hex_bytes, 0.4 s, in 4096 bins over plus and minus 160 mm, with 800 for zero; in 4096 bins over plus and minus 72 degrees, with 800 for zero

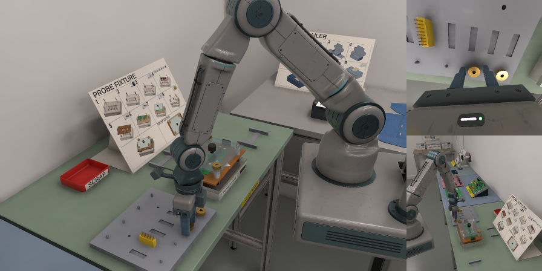R -38 695 765, 0 100 0, 27 0 96, 42. Base. Camera 725, 0 48 88, 100 0 0

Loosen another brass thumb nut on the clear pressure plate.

80C7FB76A7FE8028D69D4800800800
